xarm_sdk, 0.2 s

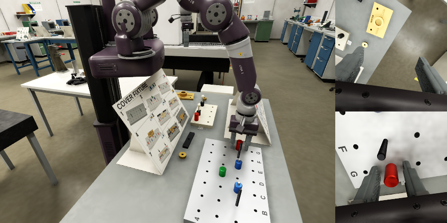R 439 -286 41, 0 0 -100, -94 34 0, 42. L 277 331 334, -1 0 -100, -1 100 0, 94. Base. Camera 174 -839 521, -2 87 -49, 100 0 -4
right.set_servo_cartesian([439.1, -285.6, 41.0, 179.8, -0.2, -109.8])
right.set_gripper_position(380)
left.set_servo_cartesian([277.4, 331.5, 333.8, -180.0, -0.7, -179.6])
left.set_gripper_position(850)
base.move(0.0, 0.0, 0.0)

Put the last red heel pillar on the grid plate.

right.set_servo_cartesian([439.1, -285.4, 73.0, 179.8, -0.2, -109.8])
left.set_servo_cartesian([277.0, 331.5, 333.9, -179.9, -0.6, -179.6])
